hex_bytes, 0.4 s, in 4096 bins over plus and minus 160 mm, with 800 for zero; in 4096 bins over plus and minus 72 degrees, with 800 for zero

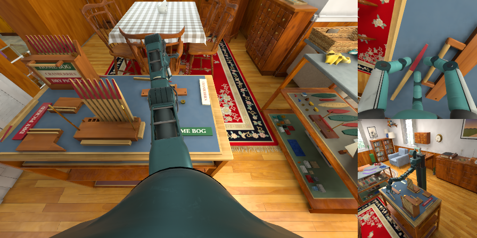R -93 460 639, 0 100 6, -12 6 -99, 33, tips 0 -25 153, 21 12 152, -22 12 152. Base. Camera 1356, 0 81 59, 100 0 0

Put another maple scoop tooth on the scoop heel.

7FE807889800800800C908008148007EF7F780680E7F3801800800800
